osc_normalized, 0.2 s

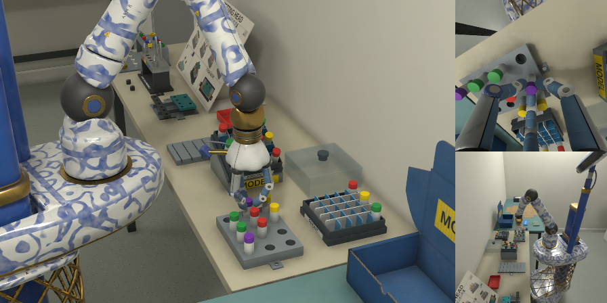R 289 -255 67, 0 0 -100, 96 29 0, 17, tips 0 -16 147, 14 8 148, -15 9 147. Base. Camera -450 -1193 818, 52 71 -47, 80 -60 -2

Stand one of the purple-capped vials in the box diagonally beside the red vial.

[0.000, 0.000, 0.000, 0.000, 0.000, 0.000, 0.97, 0.000, 0.002, -0.010, -0.010, -0.005, -0.015, 0.007, -0.003, -0.017, 0.000, 0.000, 0.000]
